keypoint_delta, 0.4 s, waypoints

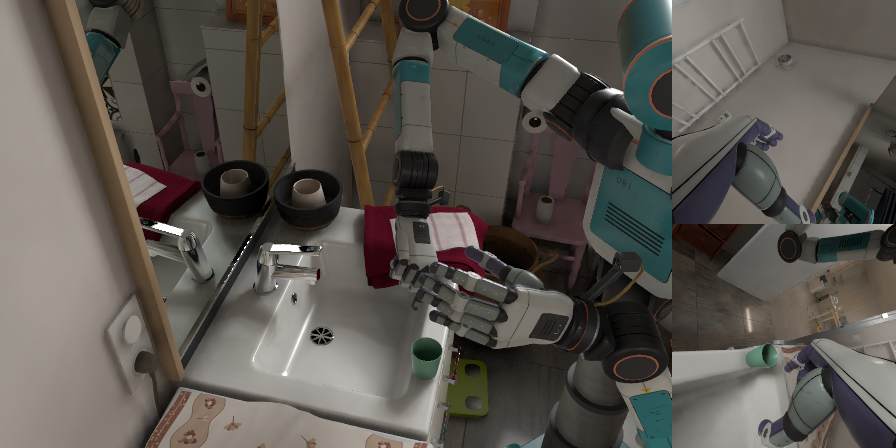R 99 857 857, -37 92 -13, 36 1 -93, 46, tips 15 3 122, 16 91 122, 6 37 87, -9 32 78, -18 33 70. L 119 500 537, -76 -14 63, 53 43 73, 93, tips 15 10 122, 21 -103 119, 4 -105 123, -13 -106 119, -28 -101 98. Camera 989, -2 63 78, 100 4 0

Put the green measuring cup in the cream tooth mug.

R524509441500502469521500489t500500500i500500500m501500500r499500499l500500500 L500500500500499501500499501
